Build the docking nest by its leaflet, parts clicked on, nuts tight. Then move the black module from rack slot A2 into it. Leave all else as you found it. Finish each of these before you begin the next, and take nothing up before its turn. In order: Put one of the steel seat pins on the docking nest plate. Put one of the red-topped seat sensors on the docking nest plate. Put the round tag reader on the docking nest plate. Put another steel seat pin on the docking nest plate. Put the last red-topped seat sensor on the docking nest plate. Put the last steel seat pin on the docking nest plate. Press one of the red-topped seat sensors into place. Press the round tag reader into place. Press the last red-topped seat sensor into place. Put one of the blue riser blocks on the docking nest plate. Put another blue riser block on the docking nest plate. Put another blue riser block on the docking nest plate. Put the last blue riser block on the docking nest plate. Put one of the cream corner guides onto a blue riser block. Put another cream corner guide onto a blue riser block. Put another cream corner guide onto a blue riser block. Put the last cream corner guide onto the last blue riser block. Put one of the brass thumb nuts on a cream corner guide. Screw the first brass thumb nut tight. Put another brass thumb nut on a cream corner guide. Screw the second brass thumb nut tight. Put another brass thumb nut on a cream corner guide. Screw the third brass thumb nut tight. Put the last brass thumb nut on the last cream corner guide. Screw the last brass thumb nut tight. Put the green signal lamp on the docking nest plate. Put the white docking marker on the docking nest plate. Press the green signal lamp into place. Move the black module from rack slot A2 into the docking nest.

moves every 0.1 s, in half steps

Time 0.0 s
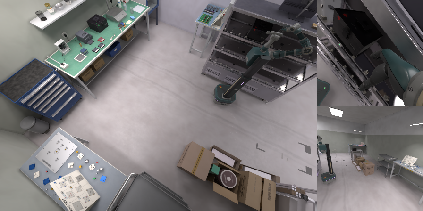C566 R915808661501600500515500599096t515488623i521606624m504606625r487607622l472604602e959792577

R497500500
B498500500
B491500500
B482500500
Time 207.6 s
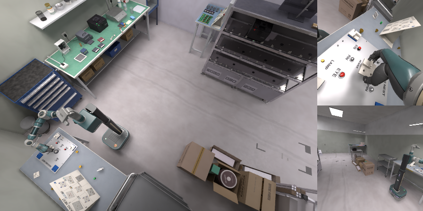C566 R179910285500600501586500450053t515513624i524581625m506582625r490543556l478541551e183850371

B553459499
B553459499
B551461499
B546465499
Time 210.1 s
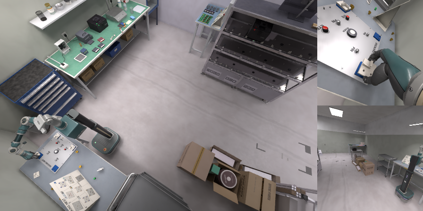C566 R140917268500600500586500449053t514513625i524581626m506582625r490543556l478541551e141853352

hold
hold
hold
R504498501
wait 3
R501502499501500499500
R501506496503500497500
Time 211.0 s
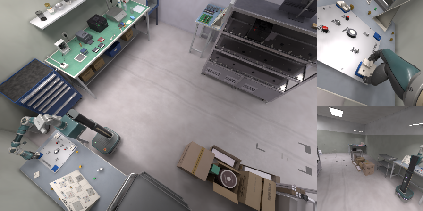C566 R140918268501600501586500449053t514513625i524581626m506582625r490543556l478541551e141853351

R504508496
R504508498
R504508501
R503512500
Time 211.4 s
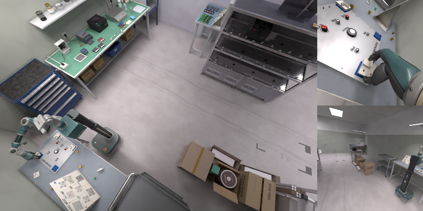C566 R140919267501600502586500449053t514513625i524581626m506582625r490543556l478541551e141854350

R503516500
R503522500
R503522503
R503522503
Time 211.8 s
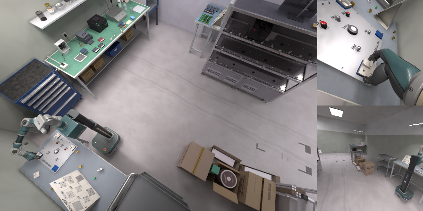C566 R140924267501600502586500449053t514513625i524581626m506582625r490543556l478541551e142856349

R501514501
R503504500
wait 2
Rt501508500i499496500m500496500
Rt501500500i500500501m500499500
Rt500499500i500501500m500501500
Rt500499500i500502500m500502500
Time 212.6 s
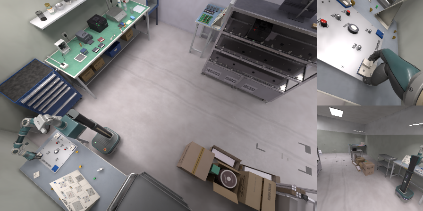C566 R140925267501600502586500449057t514511625i524583626m507583625r490543556l478541551e142856349

Rt500498500m500502500
Rt500498500i500503500m500503500
Rt500491500i500508500m500508500r500498503l500500502
Rt500491500m500508500r500497504l500499503
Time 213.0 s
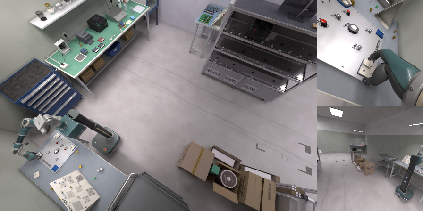C566 R140926267501600502586500449064t514508625i524587626m507587625r490543557l478541551e142857349

Ri500505499r500498507l501498506
Rt501497500i500502499
Rr500500504l500500503
Rl500500502
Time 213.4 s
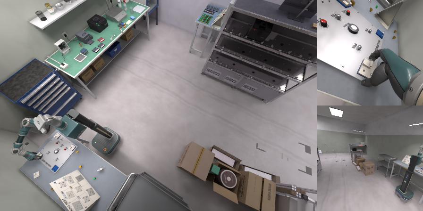C566 R140926267501600502586500449076t515501625i524592625m507592625r490540564l478540557e142857349

R503484500r500500502
R503462500
R505440494500504500500l501500501e496472504
R508428483500512500500r500500501
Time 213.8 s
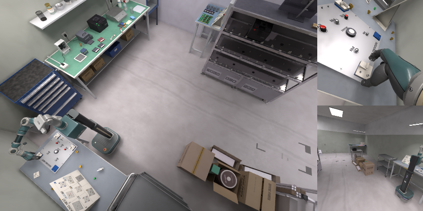C566 R140918266501600502585500448076t515501625i524592625m507592625r490540566l479539559e141854350

R516434458500522500500
R526454426500530503500
R534476402500534503500
R538490392499534501500
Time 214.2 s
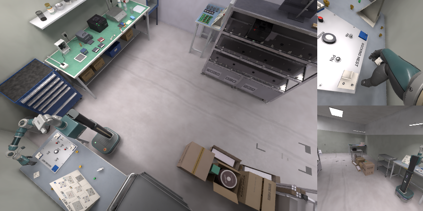C566 R145909250501600502573501431076t515501625i524592625m507592625r490540566l479539559e141851344

R538498392499532501500
R537498393499530501500e517498421
R536502398497530503500e520498421
R533510403497530503500e523498427
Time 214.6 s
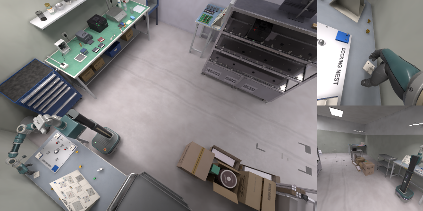C566 R152910229500600501556501417076t515501625i524592625m507592625r490540566l479539559e144850328

R526524426497528503500
R516536458496522502500
R508536485497514500500
R504522498
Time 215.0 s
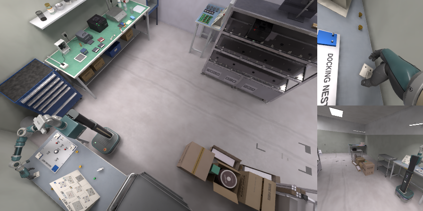C566 R154916221501600500545500411076t515501625i524592625m507592625r490540566l479539559e147852321

R503506500499502501500
R503500500
hold
R501500499
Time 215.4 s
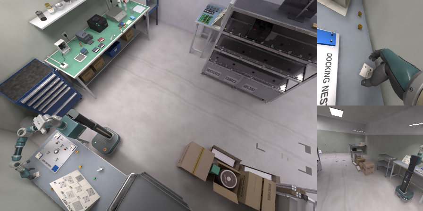C566 R154916220500600500545500410076t515501625i524592625m507592625r490540566l479539559e147852321

R497512492
R489524482
R485538475500502500500
R486546474
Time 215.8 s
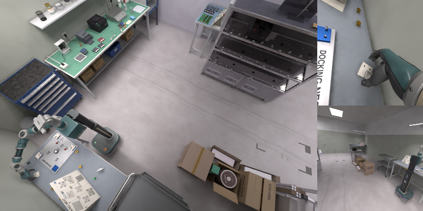C566 R152921217500600500544500410076t515501625i524592625m507592625r490540566l479539559e150856317

R489548482
R495542490
R499532499
R504524501
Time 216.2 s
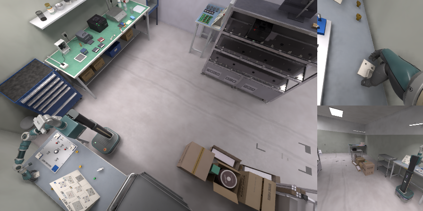C566 R150930214500600500544500410076t515501625i524592625m507592625r490540566l479539559e153861312

R503514503
Re503498494
hold
R501500501501500501500
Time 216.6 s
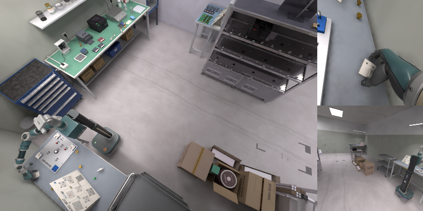C566 R150931214500600499544499410076t515501625i524592625m507592625r490540566l479539559e153861312

hold
Rm499500500
Rt500503500i500494500m499495500
hold
Rt500503500i500494500
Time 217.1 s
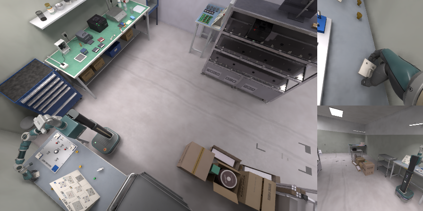C566 R150931214500600500544500410073t515502625i523589625m506591625r490540566l479539559e153861312

Rt500503500i500495500m500495500
Rt500503500i500495500m500495500
Rt500503500i500495500m500495500
Rt500503500i500495500m500495500
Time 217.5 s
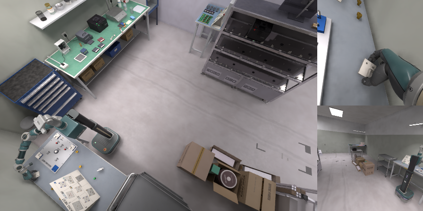C566 R150931214500600500544500410064t515506625i523582625m506588625r490540566l479539559e153861312

Rt500503500i500495500m500495500
Rt500504500i500495500m500495500
Ri500501500m500495500
Rt500499500i500501500m500495500
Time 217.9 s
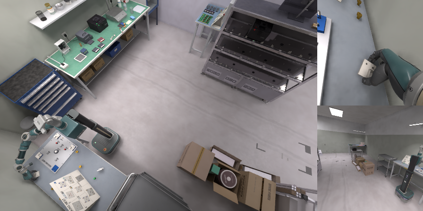C566 R150931214500600500544500410058t515508625i524579625m506584625r490540566l479539559e153861312

Rm500495500
Rm500495500
Rm500495500
R504500501m500495500
Rm500495500
Rt500501500i500499500m500499500
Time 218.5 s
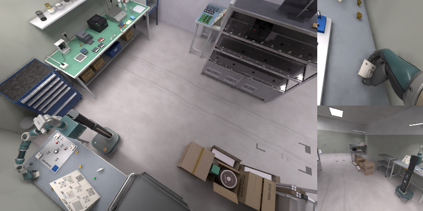C566 R150931214500600500544500410057t515507625i524579625m506578625r490540566l479539559e153861312

Rt500507500i500497500m500498500r500500499
Rt500513500i500494500m500495499r500500497l500500497
Rt501515499i499493499m500493498
Rr500500497
Rt501514499i499491499m500491498r500500497l501501498
Rl501501498
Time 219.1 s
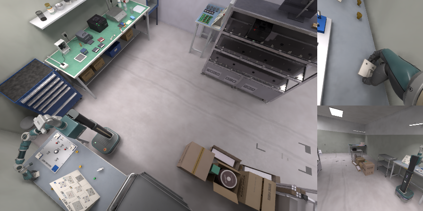C566 R150931214500600500544500410054t515510625i523578625m506578625r490540562l479540556e153861312

Rr500500497l501501498
Rl500500498
R503496503r500501497l500500498
R501474501
R503448500t500514499i500492499r500501498l500501498
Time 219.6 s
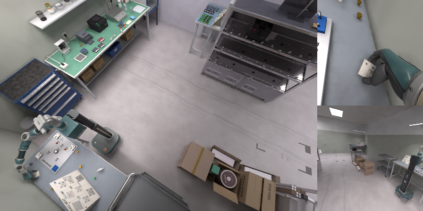C566 R150930215500600500544500410053t515509625i523577625m506578625r490541558l479541553e153861312

R506422500500506500500
R511416502500514500500r500501498
R527420508500532500500e477436528
R548432516500546500500
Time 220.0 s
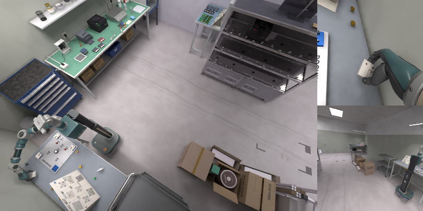C566 R151915215500600500534500406053t515509625i524577625m507577625r490542556l478541551e149851316

R574456526500548500500
R592480532500544500500
R605494535501542499500e496476510
R610498537501544499500e500500500
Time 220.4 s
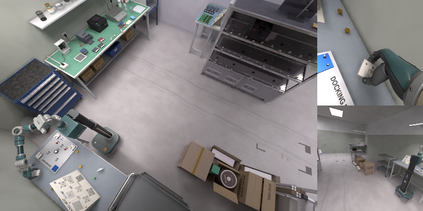C566 R168909221500600500503500400053t515509625i524577625m507577625r490542556l478541551e146839321

R614500538501546499500e506508484
R614498538500546500500
R611504535500546500500
R599514533500546500500
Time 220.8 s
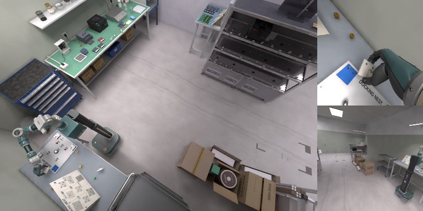C566 R190910228500600500472500404053t515509625i524577625m507577625r490542556l478541551e149841316

R573530523500542500500
R540544512500534500500
R514540505500522500500e517524475
Re507506490
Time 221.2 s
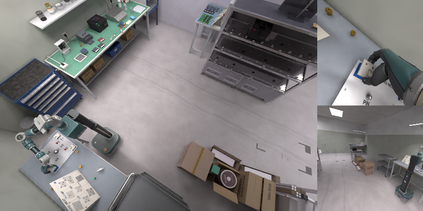C566 R200916231500600500451500413053t515509625i524577625m507577625r490542556l478541551e154847307

hold
hold
hold
R500504500
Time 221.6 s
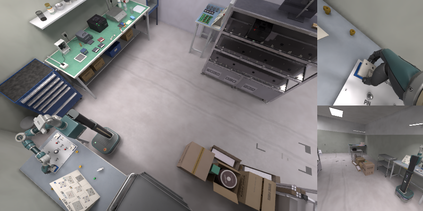C566 R200917231500600500449500414053t515509625i524577625m507577625r490542556l478541551e154847307

R497508500501502501500
R497510500
R501508499
R503510500
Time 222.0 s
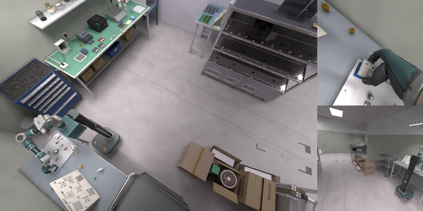C566 R199919231500600500448500415053t515509625i524577625m507577625r490542556l478541551e154848307

R503512500
R501516501
R501520501
R504524501
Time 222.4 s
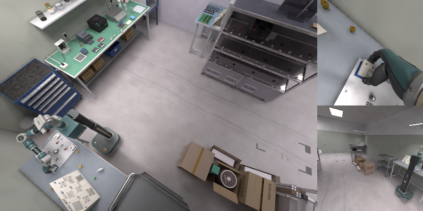C566 R199923231500600501448500415053t515509625i524577625m507577625r490542556l478541551e154850306

R504522501
R504514501
R501506501t501515499m499493499r499501499
hold
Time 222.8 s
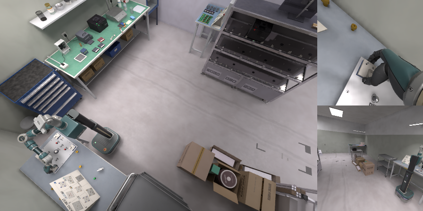C566 R199926231500600500448500414053t515509625i524577625m506578625r490543556l478542551e155852306

hold
Rt501507500i499496500m500496500
Rt500499500i500499500m501500500r501500500
Ri500501500m500501500
Rt500499500i500502500m500502500
Rt500499500i500503500m500502500
Rt500498500i500503500m500503500
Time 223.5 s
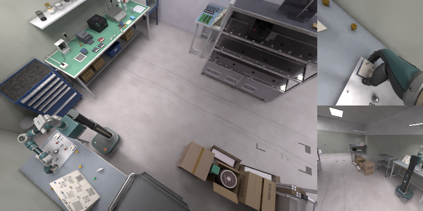C566 R199926231500600500448500415059t515507625i524580625m506580625r491543556l478542551e155852306

Rt500492500i500511500m500511500r500498504l500498502
Ri500512500m500512500r499499504l501497503
R503498500t500496500r499499507l500498505
Rt500500499r500499505
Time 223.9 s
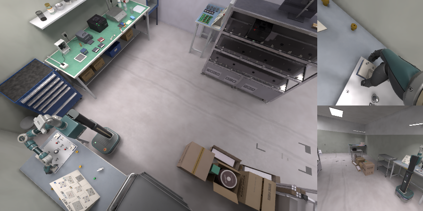C566 R199926231500600500448500415077t515500625i524592626m506592625r490541562l478539555e155852306

Rr500499505l500500503
Rt500501500r500500502
R501484501r500500502l501500502
R501462501
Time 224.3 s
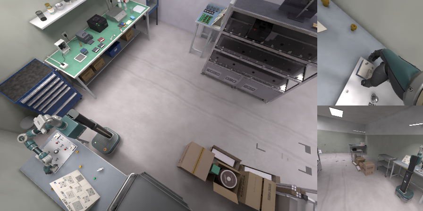C566 R199924231499600500448500415076t515501624i524592625m506592625r490540565l479539558e155852306

R504440496499496499500l500500502e493460505
R509432487500488500500
R515438465500476500500l500500501
R527454441500460500500
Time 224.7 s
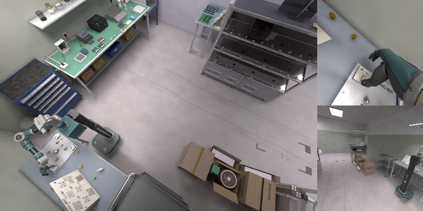C566 R201912226500600500458500409076t515501625i524592625m506592625r490540566l478539560e154844306

R535472416500452500500
R540486402500452500500
R544496394500454500500e546500439
R544498391497456500500e555502436
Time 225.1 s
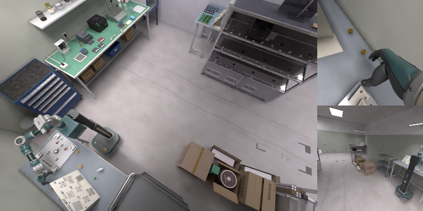C566 R208909206500600501491501400076t515501625i524592625m506592625r490540566l479539560e161842297

R543502396497456500500
R539512406497456500500
R530524428499460499500
R519538458499468499500
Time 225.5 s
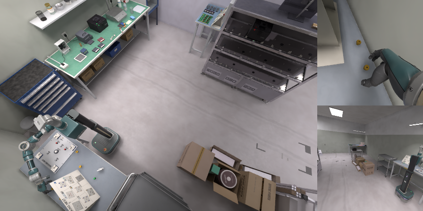C566 R215912189500600501520501402076t515501625i524592625m506592625r490540566l479539560e173846285

R509536481497480500500
R504522496497490500500
hold
R503500503500500500500
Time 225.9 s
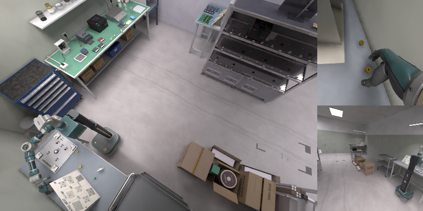C566 R215916187500600500526500403076t515501625i524592625m506592625r490540566l479539560e175851284

hold
R501502499t500502500i500498500m500497500
R492516488t500507500i500492500m500492500
R485532475t500511500i500488500m500488500
R483544471t500511500i500488500m500488500
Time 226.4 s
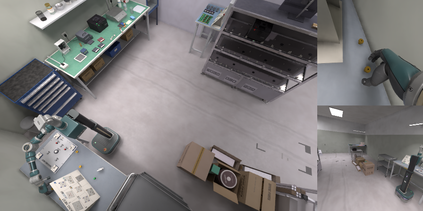C566 R213919185500600500526500403063t515507625i524585626m506585625r490540566l479539560e177854283

R485544475t500510500i500495500m500495500
R492540488t500503500i500495500m500496500
R498530496t500502500
R503516500i500498500
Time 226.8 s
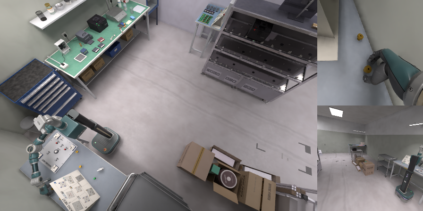C566 R211928181500600500526500403047t515515625i524577626m506578625r490540566l479539560e182860281

Rt500507499i500496499m500496499r500500499l500501499
Rt500501500i500499500m500499500r500500501l501500500
Rt500501500i500501500r500500501
Rt500498500i500502500l500500501
Rt500505500i500495500m500495500
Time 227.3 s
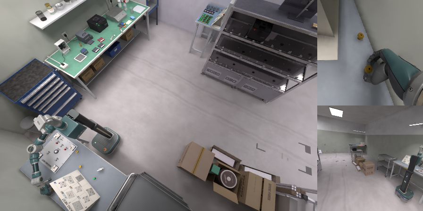C566 R211928181500600500526500403043t515518624i524576625m506576625r490540566l479539560e182860281

Ri500495500
Rm500495500r500500499
Rt500504500i500495500m500495500
Rt500504500m500495500
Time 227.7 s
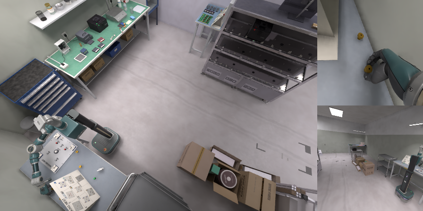C566 R211928181500600500526500403032t515523624i524570625m506570625r490540566l478539560e182860281

Rt500504500i500495500m500495500
Rt500505500i500495500m500495500
Rt500505500i500495500m500495500
Rt500502500i500495500m500495500
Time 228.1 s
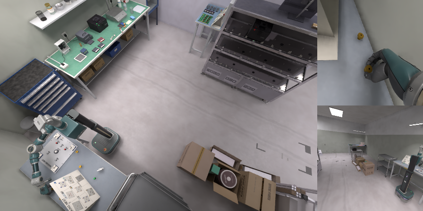C566 R211928181500600500526500403022t515527625i524564625m506564626r490540566l478539560e182860281

Rt500499500i500495500m500500499
Ri500495500m500500499
Rt500505499i499499500m500497499
Rt500511498i499498499m500494499r500500499l501500498
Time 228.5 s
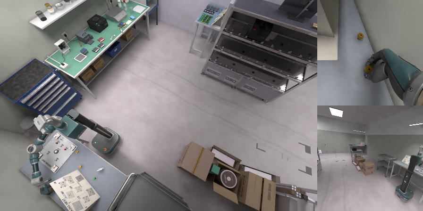C566 R211928181500600500526500403021t515526625i524560626m506563625r490540566l478539560e182860281

Rr500500497l501500497
Rt501511497i499497498
Ri499496498m499494497r500500497l501500497
Rr500500497
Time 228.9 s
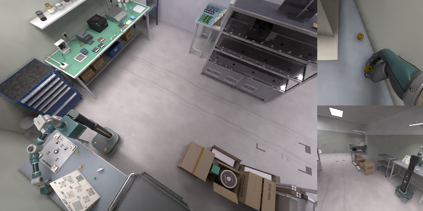C566 R211928181500600500526500403019t516528624i523561625m506563626r490540563l479539557e182860281

Rl500500498
Ri500496499m500494498r500500497l500500498
R503494503
R503472503t499510497r500501497l500501498e496480499
